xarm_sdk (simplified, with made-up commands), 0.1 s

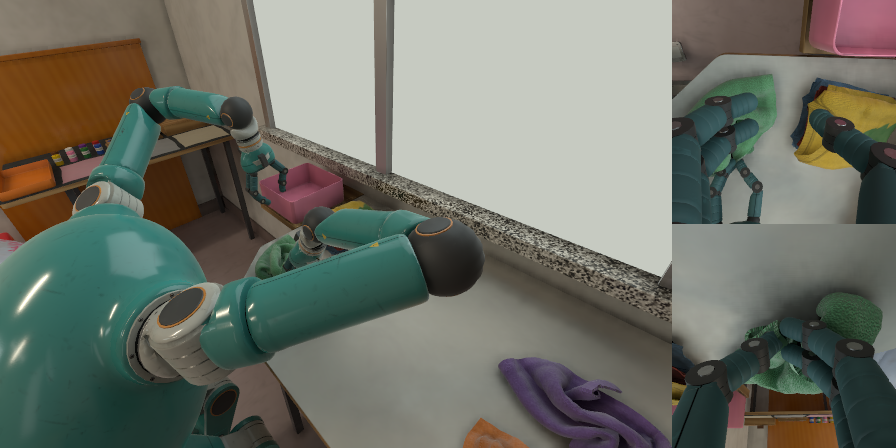R 395 -23 33, 4 54 -84, -100 4 -1, 0, tips 0 -9 147, 12 5 148, -12 5 148. L 464 149 164, 21 -1 -98, 98 -6 21, 40, tips 0 29 146, 12 -28 146, -12 -28 147. Base. Camera 56 -584 598, 54 63 -56, 72 -68 -8
right.set_servo_cartesian([395.3, -23.2, 33.2, -179.0, 32.7, -92.0])
right.set_gripper_position(0)
right.move_thumb(0.0, -9.4, 146.7)
right.move_index(11.5, 5.1, 148.1)
right.move_middle(-11.5, 4.7, 147.7)
left.set_servo_cartesian([464.1, 148.9, 163.7, 168.0, 0.1, 86.5])
left.set_gripper_position(269)
left.move_thumb(0.0, 28.9, 145.5)
left.move_index(11.5, -28.3, 146.5)
left.move_middle(-11.5, -28.0, 146.7)
base.move(0.0, 0.0, 0.0)

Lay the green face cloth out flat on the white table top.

right.set_servo_cartesian([395.0, -23.1, 37.6, -178.6, 31.3, -91.8])
right.move_thumb(0.0, 8.1, 138.8)
right.move_index(11.5, -8.0, 141.2)
right.move_middle(-11.5, -5.8, 141.7)
left.set_gripper_position(271)
left.move_thumb(0.0, 29.2, 145.6)
left.move_index(11.5, -28.5, 146.8)
left.move_middle(-11.5, -28.7, 146.4)
base.move(0.0, -0.1, 0.0)
